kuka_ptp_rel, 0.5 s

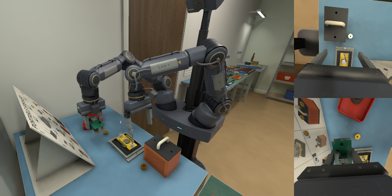R joints 3 56 28 53 -43 83 -66, 627 -159 110, 0 0 -100, -100 1 0, 48. L joints -27 45 4 72 -32 82 -51, 516 48 155, 1 23 -97, 100 -1 0, 101. Torso joints 447. Base. Camera 859 394 499, -67 -63 -40, -70 71 6

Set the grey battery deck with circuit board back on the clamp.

R: PTP_REL {A1 -5.21, A2 -6.97, A3 3.55, A4 10.05, A5 1.32, A6 1.85, A7 11.10}
R: GRIP(42.9)
L: PTP_REL {A1 14.23, A2 -15.10, A3 2.09, A4 16.00, A5 6.93, A6 -11.50, A7 -11.91}
L: GRIP(109.5)
